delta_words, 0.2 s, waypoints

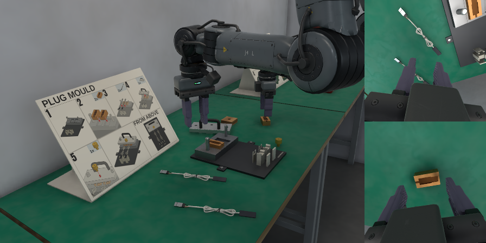R 306 429 1176, 0 100 0, 6 0 100, 74. L 19 306 789, 1 100 0, 94 -1 33, 35. Base. Camera 489, -2 36 93, 100 6 0

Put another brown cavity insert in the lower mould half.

R right 0 tipaway 0 L left 17 up 8 near 42 ccw 13 B500500500
